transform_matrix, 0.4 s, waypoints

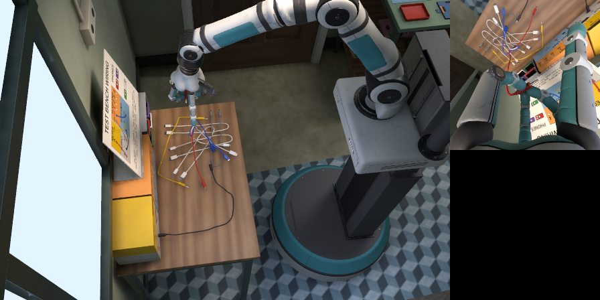R 671 -106 1179, 15 -2 -99, 98 -12 16, 7, tips 0 -11 131, 99 -32 141, 6 9 132, -7 10 132, -90 -30 145. Base. Camera 628 781 2360, -5 -49 -87, -99 11 0
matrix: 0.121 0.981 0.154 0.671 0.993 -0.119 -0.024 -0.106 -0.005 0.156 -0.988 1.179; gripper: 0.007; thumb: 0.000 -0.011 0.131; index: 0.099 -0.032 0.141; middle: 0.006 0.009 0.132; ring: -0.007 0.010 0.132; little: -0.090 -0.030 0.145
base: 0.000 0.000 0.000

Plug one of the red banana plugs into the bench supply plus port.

matrix: 0.121 0.980 0.158 0.671 0.993 -0.118 -0.028 -0.109 -0.009 0.160 -0.987 1.181; gripper: 0.000; thumb: 0.000 -0.001 0.122; index: 0.100 -0.032 0.140; middle: 0.000 0.000 0.123; ring: -0.001 0.000 0.124; little: -0.089 -0.030 0.145
